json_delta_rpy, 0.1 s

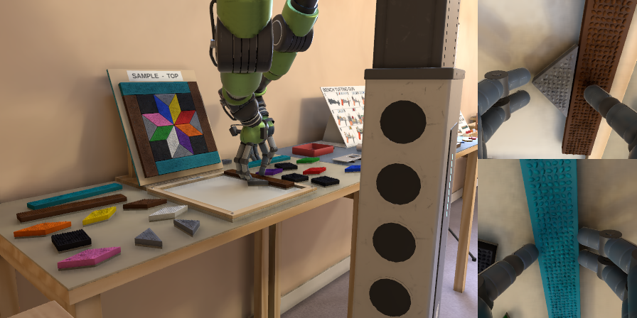R 455 -517 15, 1 0 -100, 97 -22 1, 34, tips 0 -26 145, 12 26 147, -12 26 147. L 334 -242 35, 0 -1 -100, -21 -98 0, 49, tips 0 34 145, 12 -32 147, -12 -33 147. Base. Camera -226 751 303, 51 -84 -20, -85 -52 0

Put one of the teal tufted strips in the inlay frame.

{"right": {"position": {"x": -1.1, "y": 2.0, "z": 11.3}, "rotation": {"roll": -0.6, "pitch": -1.0, "yaw": 1.0}, "grip": 0.16}, "left": {"position": {"x": 2.0, "y": 3.0, "z": 6.2}, "rotation": {"roll": 0.0, "pitch": 0.0, "yaw": 0.8}}}
